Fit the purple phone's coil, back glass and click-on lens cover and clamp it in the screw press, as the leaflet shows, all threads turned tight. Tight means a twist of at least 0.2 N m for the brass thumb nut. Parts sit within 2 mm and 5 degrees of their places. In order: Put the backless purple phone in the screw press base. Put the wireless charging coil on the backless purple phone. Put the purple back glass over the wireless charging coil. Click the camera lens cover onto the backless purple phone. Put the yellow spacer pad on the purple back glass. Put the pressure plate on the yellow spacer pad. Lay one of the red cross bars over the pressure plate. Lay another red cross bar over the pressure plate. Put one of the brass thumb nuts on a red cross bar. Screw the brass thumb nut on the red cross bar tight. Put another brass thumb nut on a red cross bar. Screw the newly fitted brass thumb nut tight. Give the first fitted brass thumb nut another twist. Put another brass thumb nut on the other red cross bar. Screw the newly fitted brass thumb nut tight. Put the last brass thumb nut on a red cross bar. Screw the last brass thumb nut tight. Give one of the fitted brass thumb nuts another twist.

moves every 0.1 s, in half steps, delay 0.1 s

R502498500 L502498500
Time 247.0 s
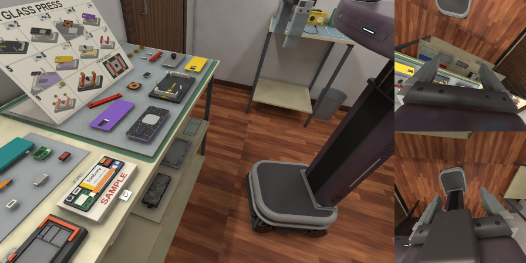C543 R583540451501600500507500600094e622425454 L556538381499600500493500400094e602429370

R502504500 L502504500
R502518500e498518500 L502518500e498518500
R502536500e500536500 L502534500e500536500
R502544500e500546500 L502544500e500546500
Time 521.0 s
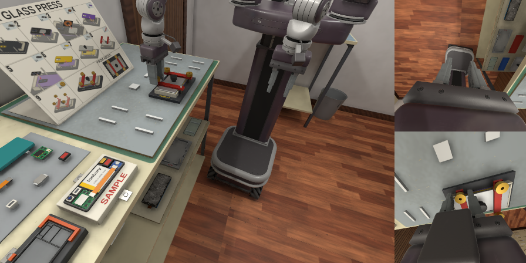C543 R470590413500600500517500599036e502478443 L568579383500600500410499544040e595461408

R504496501500380500500
R504498501502380501500
R502498501502378501500
R502498501502378501500
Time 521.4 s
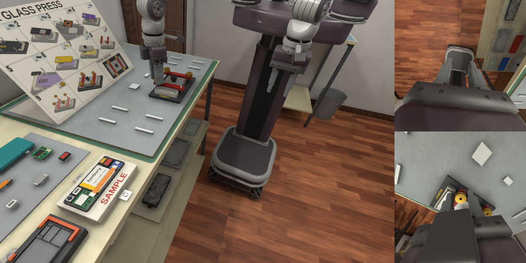C543 R470590413500600500443500582036e502478443 L568579383500600500410499544040e595461408

R502498501499378502500
R502498501499378502500
R502496501502378501500
R504498501502378501500
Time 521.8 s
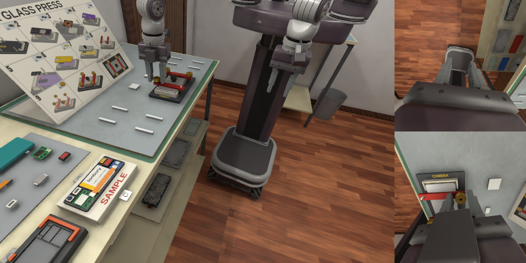C543 R470590413500600500400500495036e502478443 L568579383500600500410499544040e595461408

R502498501501380503500
R502498501499380502500
R502496501500378500500
R504498501502378501500
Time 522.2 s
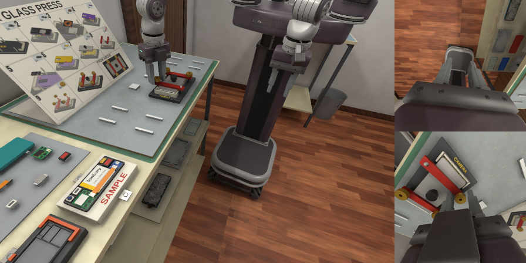C543 R470590413501600500441500419036e502478443 L568579383499600500410499544040e595461408

R502498501501378503500
R502498501499396502485
R502496501500480500500
R502496501500568500500
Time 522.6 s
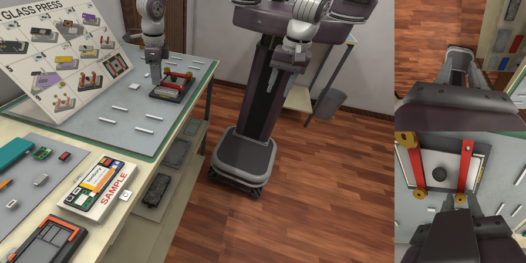C543 R470590413500600500503500400025e502478443 L568579383500600500410499544040e595461408

R502496501500614500500
R502496501498622499500
R502496501498622499500
R502496501500620500500
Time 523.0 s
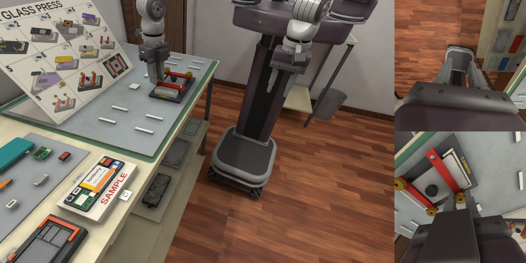C543 R470590413500600500422500437025e502478443 L567579383500600501410499544040e595461408

R504496501500620500500
R504496501498622499500
R504496501498622499500
R504496501498622499500
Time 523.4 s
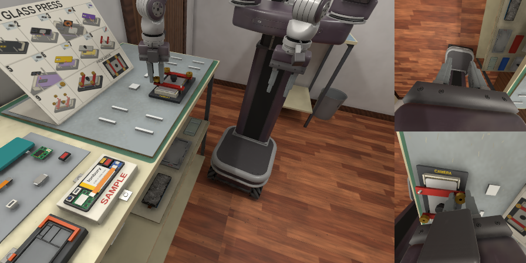C543 R469590413500600500402500521025e502478443 L567579383500600500410499544040e595461408

R504496501498620499500
R504496501498622499500
R504496501499622497500
R504496501499622497500
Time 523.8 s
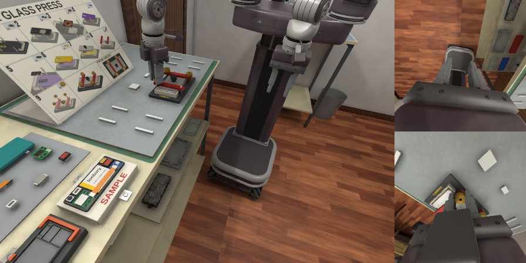C543 R469590413499600500446500584025e502478443 L567579383500600500410499544040e595461408

R504496501498620499500
R504496501498622499500
R504496501498622499500
R504496500498622499500
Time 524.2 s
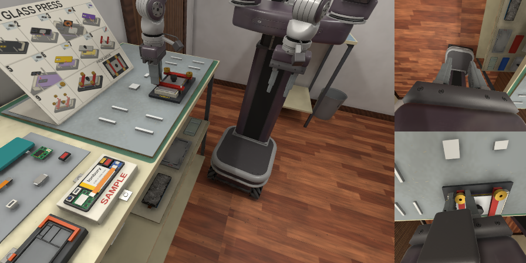C543 R469590413500600501541499591025e502478443 L567579383500600500410499544040e595461408

R504496500498622499500
R504496500498622499500
R504496500498622499500
R504496500497622501500
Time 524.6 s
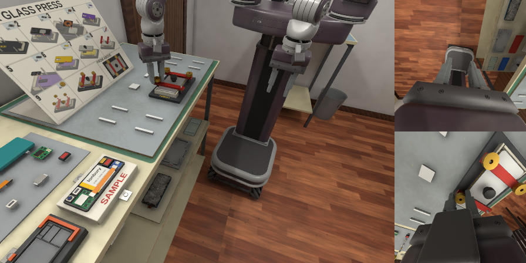C543 R469590413500600500597499523025e502478443 L567579383500600500410499544040e595461408

R504496500497620501500
R504496500498612499500
R503496499500572500500
R503496499500526500500
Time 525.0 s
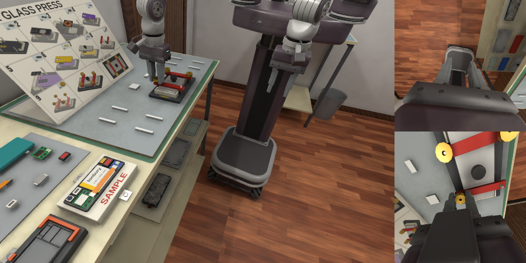C543 R469590413500600500589500454025e502478443 L567579383500600500410499544040e595461408

hold
hold
R503496499500450500511
R503496499500400500500
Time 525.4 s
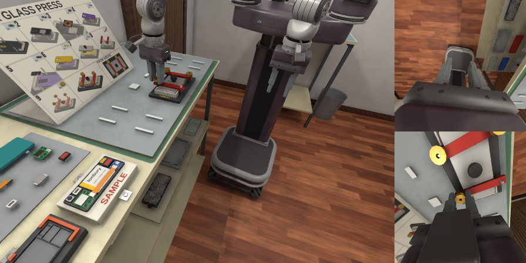C543 R469590413500600500592500461036e502478443 L567579383500600500410499544040e595461408

R504496501500378500500
R503496503500378500500
R501498503499378502500
R502498501499380502500
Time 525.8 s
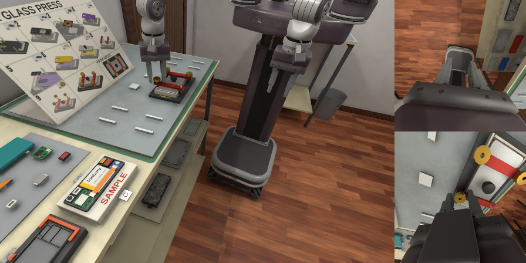C543 R470590413500600500592500538036e502478443 L568579383500600500410499544040e595461408

R502498501502380501500
R504498501502378501500
R504498501502378501500
R502496501500380500500
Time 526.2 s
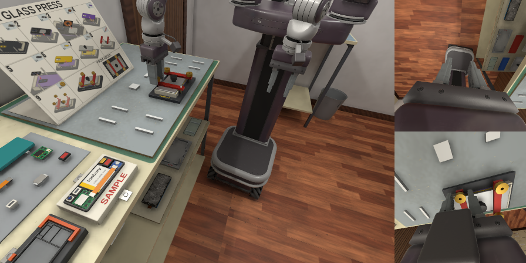C543 R470590413500600500517500599036e502478443 L568579383500600500410499544040e595461408

R502498501500380500500
R502498501501378503500
R502498501501378503500
R502496501502378501500
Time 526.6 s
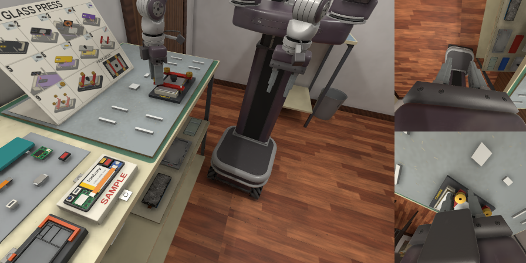C543 R469590413500600500433500575036e502478443 L567579383500600500410499544040e595461408

R504498501502380501500
R504498501500380500500
R502498501500380500500
R502496501501380503500
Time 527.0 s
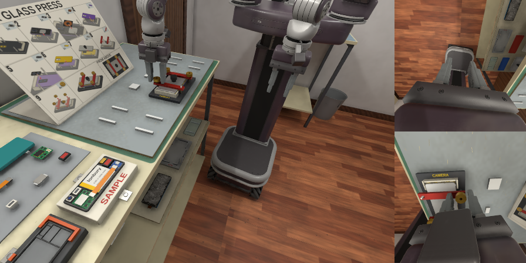C543 R470590413501600500400501495036e502478443 L568579383500600500410499544040e595461408

R502496501501378503500
R502498501502378501500
R502498501500380500500
R502498501500378500500
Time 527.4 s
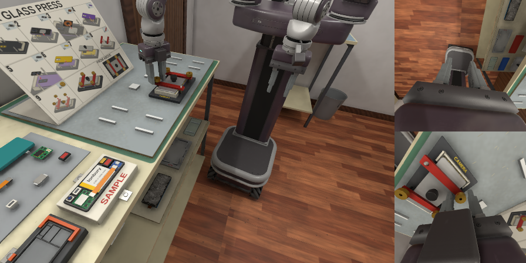C543 R470590413500600500433501426036e502478443 L568579383499600500410499544040e595461408

R504498501499378502500
R504498501499396502485
R502496501500480500500
R502496501500568500500
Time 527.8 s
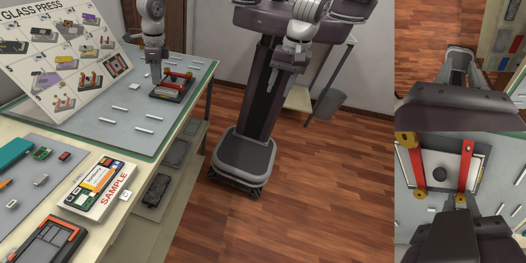C543 R470590413500600500503500400025e502478443 L568579383500600500410499544040e595461408

R502496501500612500500
R502496501500622500500
R502496501500622500500
R502496501498622499500
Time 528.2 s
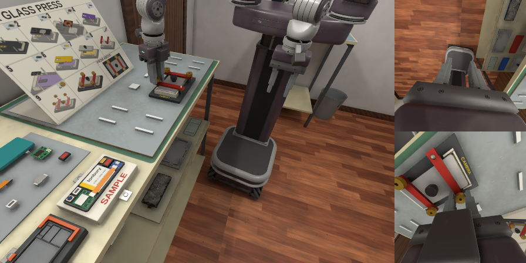C543 R470590413500600500423500436025e502478443 L568579383500600500410499544040e595461408

R504496501498622499500
R503496503500622500500
R503496503500622500500
R504496501498620499500
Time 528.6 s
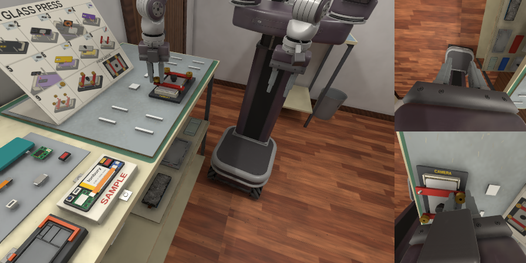C543 R469590413500600500402500520025e502478443 L567579383500600501410499544040e595461408

R504496501498622499500
R504496501499622497500
R504496501499620497500
R506496502498622499500
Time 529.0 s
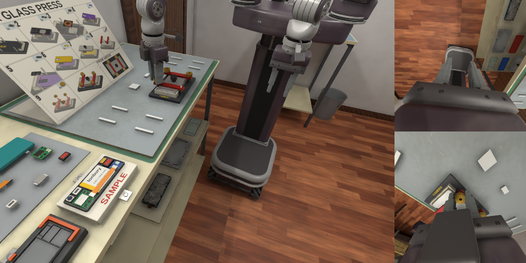C543 R469590413500600500455500589025e502478443 L567579383500600500410499544040e595461408

R506496502498622499500
R506496502498622499500
R506496502498622499500
R504496500498620499500
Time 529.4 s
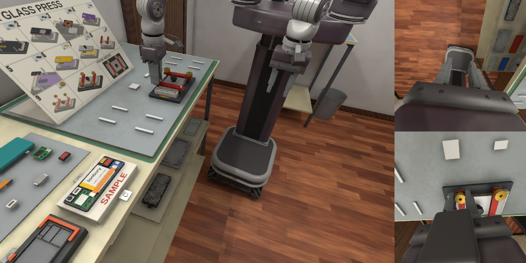C543 R469590413500600501542500591025e502478443 L567579383500600500410499544040e595461408

R504496500498620499500
R504496500498622499500
R504496500498622499500
R504496500498622499500
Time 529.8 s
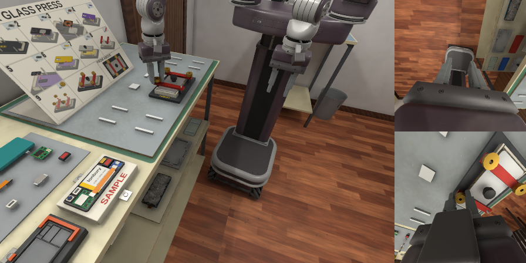C543 R469590413500600501597500524025e502478443 L567579383500600500410499544040e595461408

R504496500498622499500
R504496500498612499500
R503496499498572499500
hold
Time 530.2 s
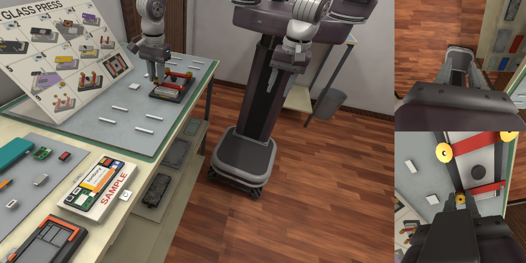C543 R470590413500600501589500454025e502478443 L567579383500600500410499544040e595461408

hold
hold
R503496499499450502511
R503496499499400502500
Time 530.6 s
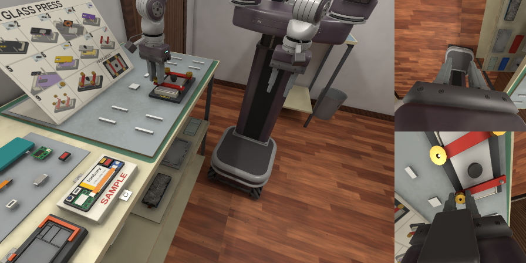C543 R470590413500600500589500454025e502479443 L568579383500600500410499544040e595461408

R504496501500380500500
R504498501500378500500
R502498501500380500500
R502498501502380501500
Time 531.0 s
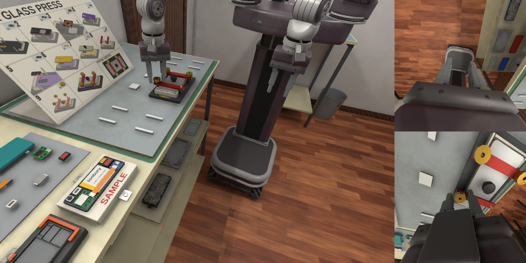C543 R470590413500600500588500548036e502478443 L568579383500600500410499544040e595461408

R501498503501378503500
R504498501499378502500
R504498501500380500500
R502498501502380501500
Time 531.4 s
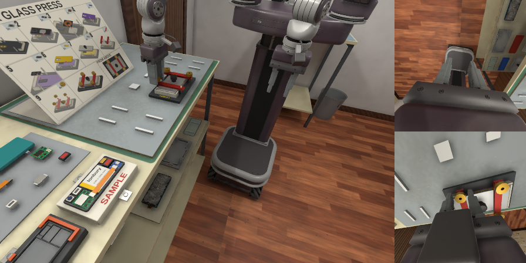C543 R470590413500600500517500599036e502478443 L568579383499600500410499544040e595461408

R502498501502378501500
R502496501502378501500
R502496501502380501500
R504498501499380502500
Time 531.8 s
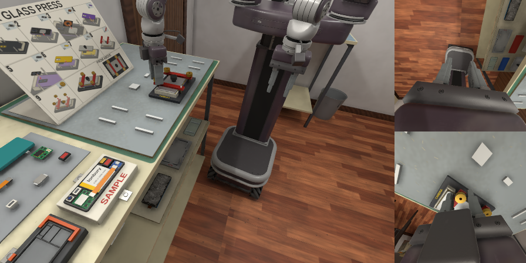C543 R469590413500600500434500575036e502478443 L567579383500600500410499544040e595461408

R504498501500378500500
R502498501502380501500
R502498501501380503500
R502498501499380502500
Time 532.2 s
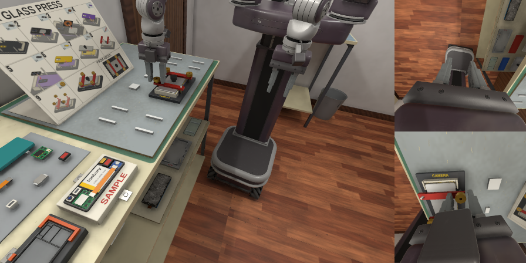C543 R470590413500600500400500506036e502478443 L568579383500600500410499544040e595461408

R504496501500378500500
R504496501502378501500
R502498501501378503500
R502498501499380502500
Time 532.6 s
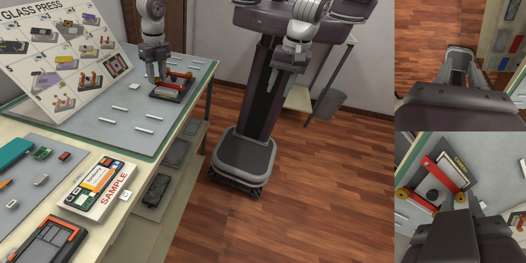C543 R470590413500600500442500418036e502478443 L568579383500600500410499544040e595461408

R502498501500380500500
R502498501502396501485
R502498501499478502500
R502496501499568502500
